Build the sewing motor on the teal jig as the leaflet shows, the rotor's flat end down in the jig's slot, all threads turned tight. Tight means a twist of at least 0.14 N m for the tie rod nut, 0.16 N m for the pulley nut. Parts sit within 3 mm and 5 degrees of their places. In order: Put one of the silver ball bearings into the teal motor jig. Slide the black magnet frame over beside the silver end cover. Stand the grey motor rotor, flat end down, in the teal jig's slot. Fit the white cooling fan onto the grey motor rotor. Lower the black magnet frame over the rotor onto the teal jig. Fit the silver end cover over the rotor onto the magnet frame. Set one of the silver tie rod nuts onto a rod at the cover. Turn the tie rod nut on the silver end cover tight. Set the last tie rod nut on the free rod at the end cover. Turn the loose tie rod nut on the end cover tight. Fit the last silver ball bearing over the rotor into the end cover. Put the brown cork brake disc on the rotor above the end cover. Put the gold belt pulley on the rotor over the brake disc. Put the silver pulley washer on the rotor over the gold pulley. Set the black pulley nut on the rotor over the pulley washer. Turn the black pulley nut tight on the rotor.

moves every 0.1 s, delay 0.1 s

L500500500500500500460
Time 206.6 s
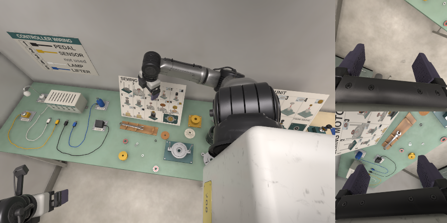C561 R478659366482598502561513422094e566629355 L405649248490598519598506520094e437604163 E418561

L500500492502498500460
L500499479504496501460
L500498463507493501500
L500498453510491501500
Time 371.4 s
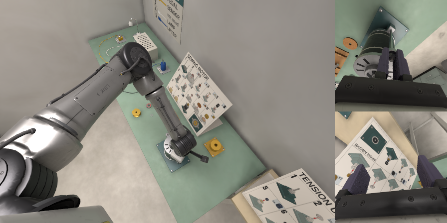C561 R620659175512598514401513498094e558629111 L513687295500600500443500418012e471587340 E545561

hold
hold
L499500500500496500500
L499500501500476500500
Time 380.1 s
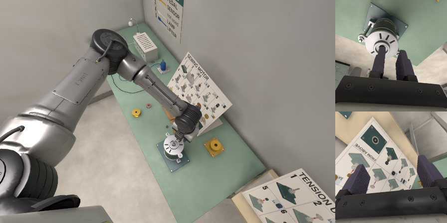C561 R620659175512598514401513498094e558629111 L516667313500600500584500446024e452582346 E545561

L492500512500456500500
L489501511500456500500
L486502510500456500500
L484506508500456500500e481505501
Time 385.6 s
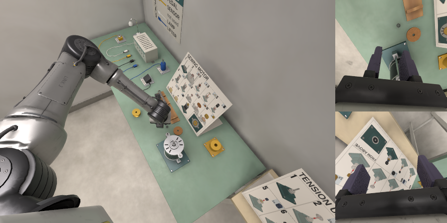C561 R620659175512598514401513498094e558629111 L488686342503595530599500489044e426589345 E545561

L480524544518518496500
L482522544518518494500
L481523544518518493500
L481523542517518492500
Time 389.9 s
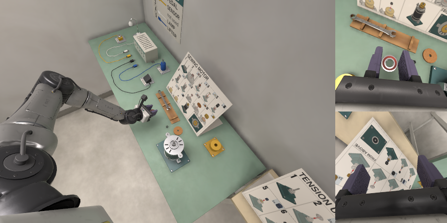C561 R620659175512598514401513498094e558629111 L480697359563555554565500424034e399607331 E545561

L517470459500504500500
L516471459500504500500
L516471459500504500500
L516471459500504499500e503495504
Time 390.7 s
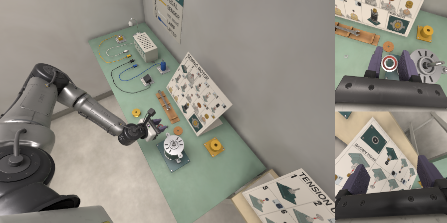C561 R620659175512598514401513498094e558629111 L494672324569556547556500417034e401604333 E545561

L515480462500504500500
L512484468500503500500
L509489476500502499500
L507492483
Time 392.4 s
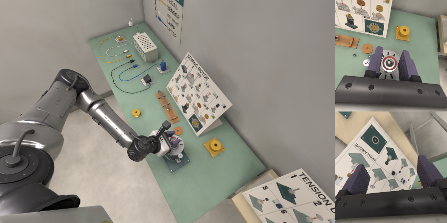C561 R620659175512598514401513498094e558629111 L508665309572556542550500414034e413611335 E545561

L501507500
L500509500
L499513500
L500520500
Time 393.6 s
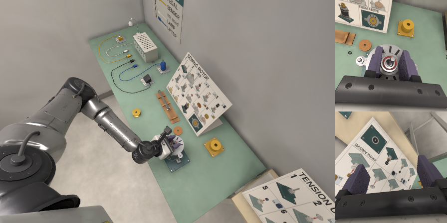C561 R620659175512598514401513498094e558629111 L509680309572555542550500414034e415618331 E545561

hold
hold
L500503500500500500510
hold
hold
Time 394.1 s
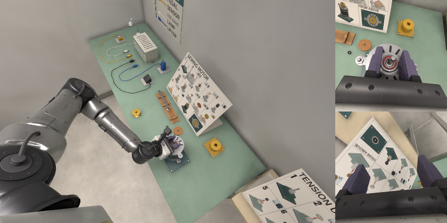C561 R620659175512598514401513498094e558629111 L509680309572555542550500413034e415618331 E545561

hold
L500500500
L500495500
L500493500500500500478
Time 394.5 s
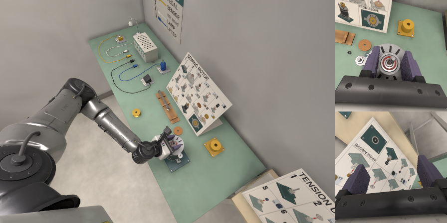C561 R620659175512598514401513498094e558629111 L509680309572555542550500413043e415618331 E545561

L500495501
hold
hold
hold
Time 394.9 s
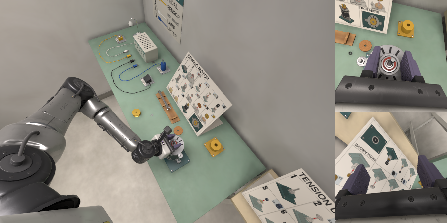C561 R620659175512598514401513498094e558629111 L509678309572555542550500414032e415617332 E545561

hold
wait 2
L500501500
L500503500
L500505499
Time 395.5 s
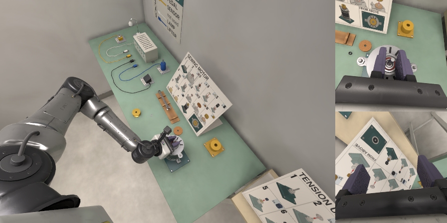C561 R620659175512598514401513498094e558629111 L509678309572555542550500414021e415617332 E545561

L500506499
L500504500
L500502500
hold
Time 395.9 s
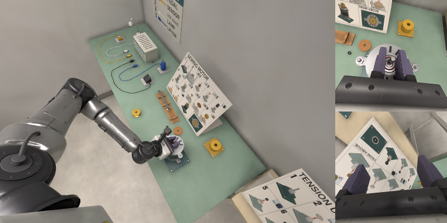C561 R620659175512598514401513498094e558629111 L509680309572555542550500413021e415618331 E545561

hold
L500495499500500501529
L500488500
L500478501e499488507
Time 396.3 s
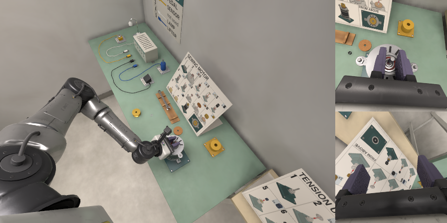C561 R620659174512598514401513498094e558629111 L509677309572555542550500413021e415617332 E545561

L500473501
L500471500
L500473499
L500483500
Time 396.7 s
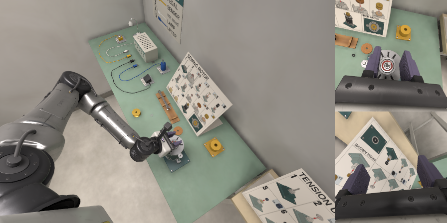C561 R620659175512598514401513498094e558629111 L509666309572556542550500413047e414611335 E545561

hold
hold
hold
L503501509499504502516
L507502519498509504500
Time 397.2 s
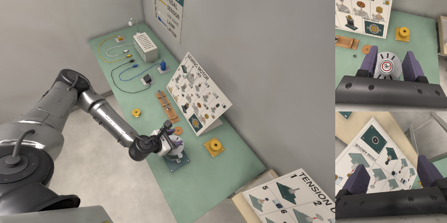C561 R620659175512598514401513498094e558629111 L509664309572556541549500413050e413609336 E545561

L510506530497513505500
L511512534497515507500
L511522535497516507500
L511530535498516507500
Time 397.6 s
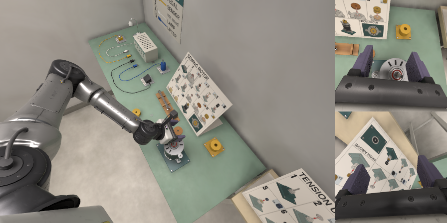C561 R620659175512598514401513498094e558629111 L513668322573563525532500405066e413600340 E545561

L510537532498515507500
L510541529499514507500
L508545525499512506500
L506548520499509504500
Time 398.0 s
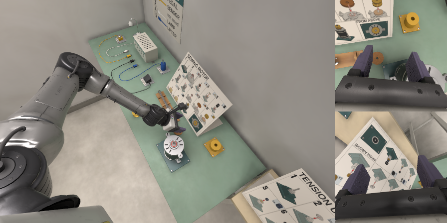C561 R620659175512598514401513498094e558629111 L518685336570571507510500401066e425600342 E545561

L504551513500506503500
L502551508500504502500
L501543505500502502500
L500533503500501501500
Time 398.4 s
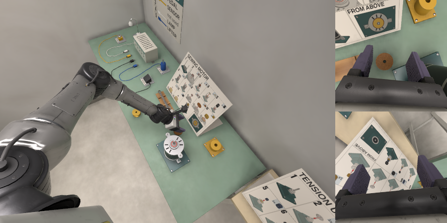C561 R620659175512598513401513498094e558629111 L519706341568574500501499400066e434613337 E545561

L500517502
L499506500
hold
hold
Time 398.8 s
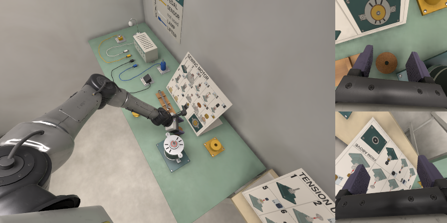C561 R620659175512598514401513498094e558629111 L519713342567574500500499400066e435616335 E545561

hold
hold
L500512501501500501500
L500523501
L500527499
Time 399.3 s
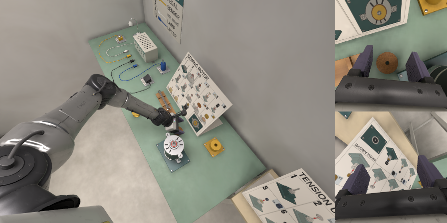C561 R620659175512598514401513498094e558629111 L519716342567574500501500400066e437620333 E545561

L500524500
L500516500
L500508500
L499503500
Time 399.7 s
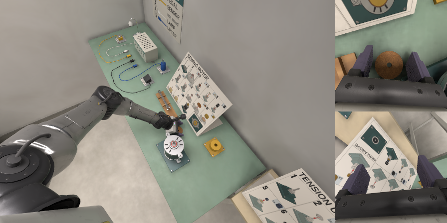C561 R620659175512598514401513498094e558629111 L519725342567574500500500400066e439626328 E545561

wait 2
L500500500500500500460
L500500500500500500460
L500500500500500500460
hold
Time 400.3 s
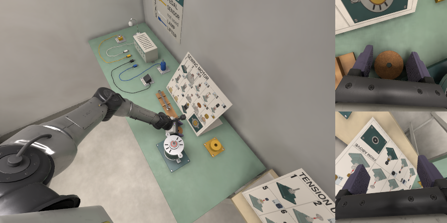C561 R620659175512598514401513498094e558629111 L519725342567574500501500400066e439627328 E545561

hold
L500500501501500500460
L500500501501500500490
L500500500500500500490
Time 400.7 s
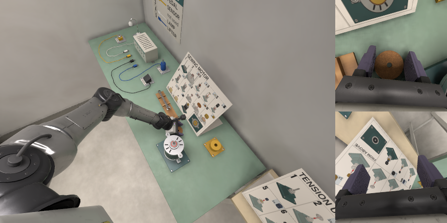C561 R620659175512598514401513498094e558629111 L519725342567574501500500400056e439627328 E545561

L500500500500500500490
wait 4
L499487500
L498473499
L495460500
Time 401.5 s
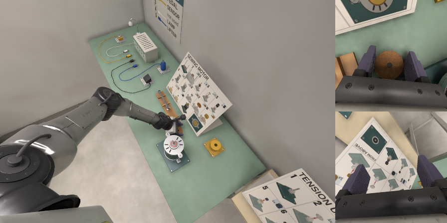C561 R620659174512598514401513498094e558629111 L519721342567574501501501400056e436622332 E545561

L493453498
L490450496499499500500
L488450495499498500500
L484452493500497500500
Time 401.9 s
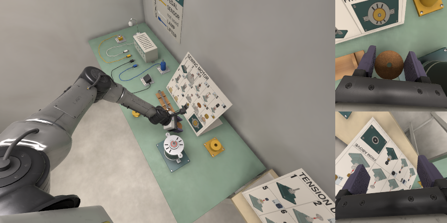C561 R620659175512598514401513498094e558629111 L515701341567574502502501400056e429604341 E545561

L481454490500497500500
L478457486499496500500e469468505
L476459482499495500500e466475500
L476464475500494500500
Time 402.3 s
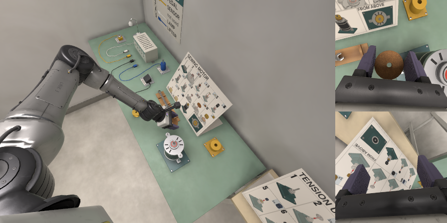C561 R620659175512598514401513498094e558629111 L507682336566575505508500400056e416590343 E545561

L479469468500494500500
L485474461500493500500
L491479458500493500500
L497485460500494499500
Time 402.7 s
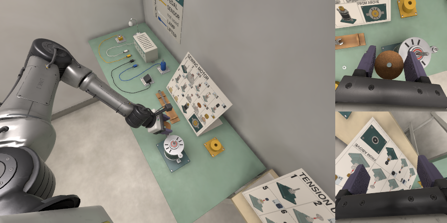C561 R620659175512598514401513498094e558629111 L499669321565575512518501402056e406588341 E545561

L502489466500495499500
L504494474500496500500
L504497481500497500500
L503499489
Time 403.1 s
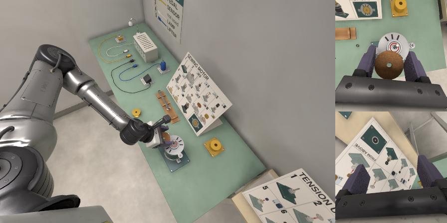C561 R620659175512598514401513498094e558629111 L499665308565574517525501403056e410593341 E545561

L501500495
hold
L500499499
hold
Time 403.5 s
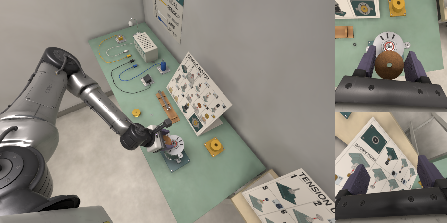C561 R620659175512598514401513498094e558629111 L500664305565574518526501403056e411594341 E545561

L500500500
hold
hold
L510502504499499500500
L519503507
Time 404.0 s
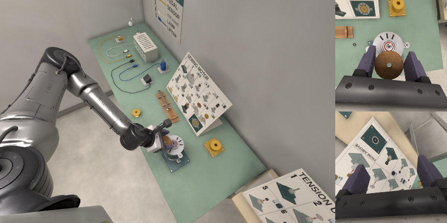C561 R620659175512598514401513498094e558629111 L501665306564574518526500403056e412594341 E545561

L523504508
L521505506
L515506504
L509505502
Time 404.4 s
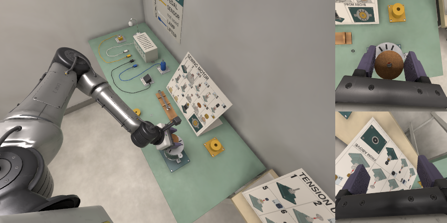C561 R620659175512598514401513498094e558629111 L510667309564574517526500404056e420595343 E545561

L503505501
L501505500
L500505500
L499506500
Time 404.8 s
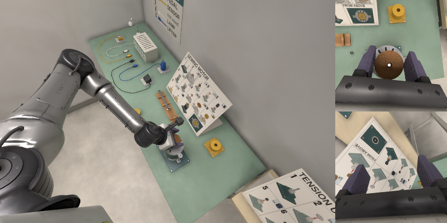C561 R620659175512598514401513498094e558629111 L511669309564574517526500404056e422597343 E545561

L499507500
L500509500
L500510500
L500512500
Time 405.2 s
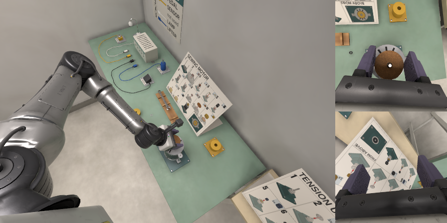C561 R620659175512598514401513498094e558629111 L510673309564574518526500404056e422599342 E545561

L500515500
L500517500
L500514500
L500509500
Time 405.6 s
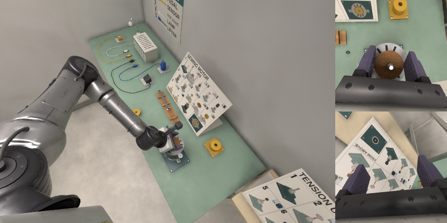C561 R620659175512598514401513498094e558629111 L511679309564574518526500404056e423603341 E545561

hold
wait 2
L500500500500500500511
hold
hold
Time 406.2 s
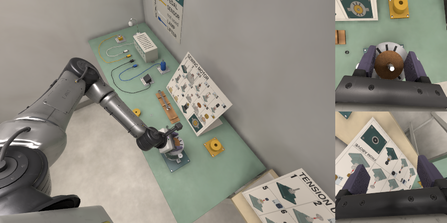C561 R620659175512598514401513498094e558629111 L511680309564574518526500404059e423603341 E545561

hold
hold
hold
L500496500
L500489500
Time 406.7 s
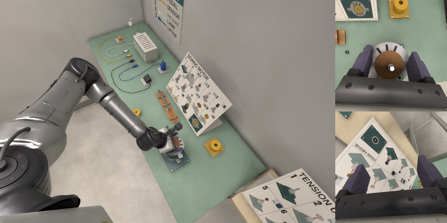C561 R620659175512598514401513498094e558629111 L511680309564574517526500404067e423603341 E545561

L500482501
L500477501e498485505
L500473500e499482506
L500472500
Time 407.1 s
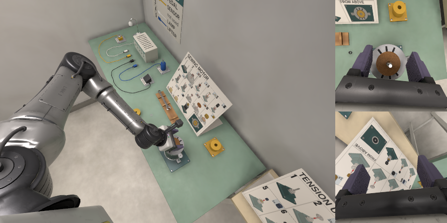C561 R620659175512598514401513498094e558629111 L511670309564574518526500404067e422597343 E545561

L500479500
L500490500
hold
hold
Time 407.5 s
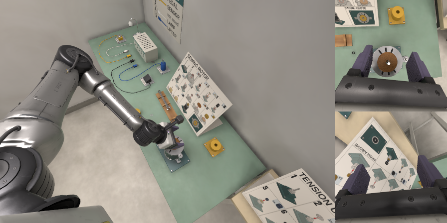C561 R620659175512598514401513498094e558629111 L510664309564574518526500404067e421593343 E545561

hold
L492500510500498499500
L482501520501495498500
L473505529501493498500
L469511534501492497500
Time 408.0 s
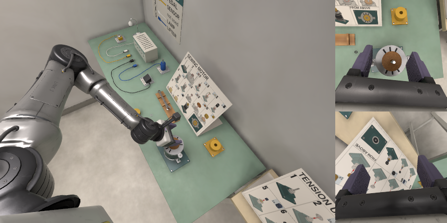C561 R620659175512598514401513498094e558629111 L505665314565573521531500405067e412592342 E545561

L468517535501492497500
L469522534501493497500
L470525533502493497500
L470526532502492497500
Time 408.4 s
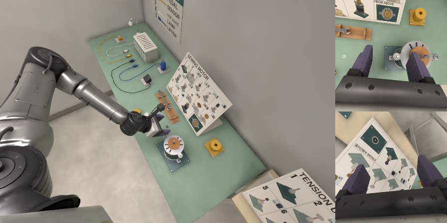C561 R620659175512598514401513498094e558629111 L492673329565570529541500409067e399592337 E545561

L470526532502492497500
L471526532502493497500
L471526532502493497500
L470527533501492497500
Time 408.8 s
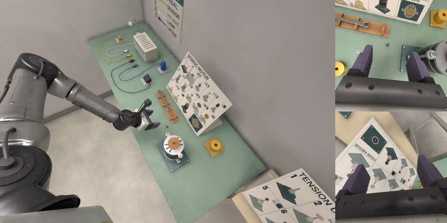C561 R620659175512598514401513498094e558629111 L479684343565566539551500414067e393595333 E545561

L470526532501492497500e498508496
L470526532502493498500
L471526532503493498500
L470527532502492498500
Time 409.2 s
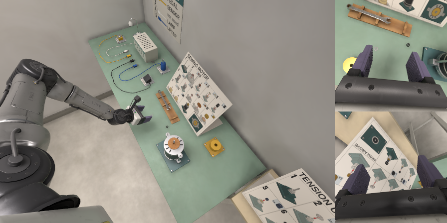C561 R620659175512598514401513498094e558629111 L466696357562563547560500420067e392599331 E545561

L471526531502492497500
L472525531502493497500
L476521526502494498500
L481515519501495499500
